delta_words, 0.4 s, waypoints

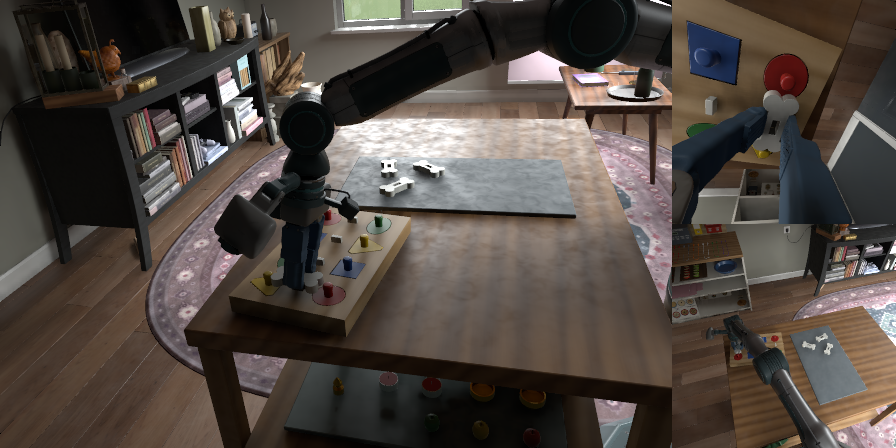R -103 466 697, -18 98 -7, -39 -14 -91, 22. Base. Camera 529, -4 47 88, 100 8 0

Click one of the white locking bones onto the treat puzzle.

R down 6 tipaway 0 close 22 B500501500
